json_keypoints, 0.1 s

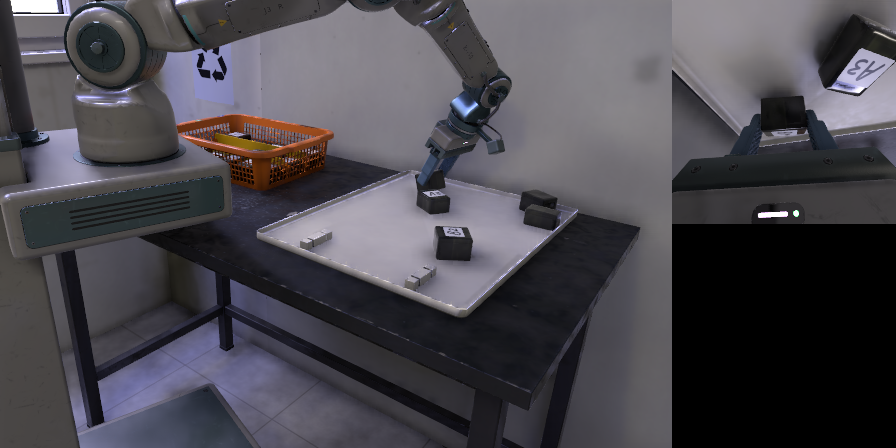R 644 -86 44, -8 43 -90, -99 -16 1, 52. Base. Camera -158 -853 379, 54 75 -38, 82 -58 3
{"arm": {"points": [654.0, -137.8, 151.6, 680.0, -80.6, 43.2, 608.5, -91.9, 44.2]}, "base": [0.0, 0.0, 0.000]}

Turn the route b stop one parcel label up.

{"arm": {"points": [657.1, -169.8, 124.2, 678.6, -84.6, 35.6, 611.0, -95.2, 35.5]}}
